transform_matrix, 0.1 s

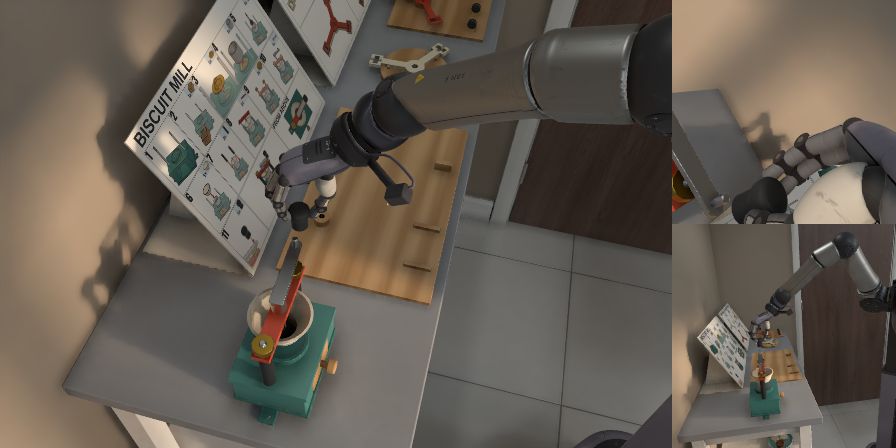R 432 -505 241, 13 -8 -99, 86 -49 15, 20, tips 13 21 104, 20 54 105, 5 54 105, -9 36 47. Base. Camera 668 -31 893, -32 -52 -79, -85 53 -1
matrix: 0.495 0.860 0.128 0.432 0.869 -0.488 -0.079 -0.505 -0.005 0.150 -0.989 0.241; gripper: 0.020; thumb: 0.013 0.021 0.104; index: 0.020 0.054 0.105; middle: 0.005 0.054 0.105; ring: -0.009 0.036 0.047
base: 0.000 0.000 0.000

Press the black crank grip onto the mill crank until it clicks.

matrix: 0.464 0.875 0.138 0.444 0.886 -0.458 -0.072 -0.499 0.000 0.156 -0.988 0.237; gripper: 0.006; thumb: 0.014 0.035 0.101; index: 0.019 0.047 0.103; middle: 0.005 0.048 0.102
